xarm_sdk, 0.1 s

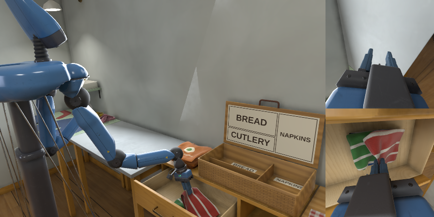R 475 -532 753, 4 -31 -95, 10 -95 31, 6. L 426 267 930, 56 0 -83, -83 0 -56, 40. Base. Camera -356 -1269 1547, 66 71 -27, 72 -69 -7
right.set_servo_cartesian([475.3, -532.0, 753.5, 162.1, -0.6, 6.3])
right.set_gripper_position(58)
left.set_servo_cartesian([426.2, 267.3, 929.6, -145.6, 0.2, -90.0])
left.set_gripper_position(361)
base.move(0.0, 0.0, 0.0)

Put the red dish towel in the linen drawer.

right.set_servo_cartesian([475.6, -523.7, 742.2, 162.5, -1.0, 5.9])
right.set_gripper_position(4)
left.set_servo_cartesian([426.2, 267.4, 929.7, -145.6, 0.2, -90.0])
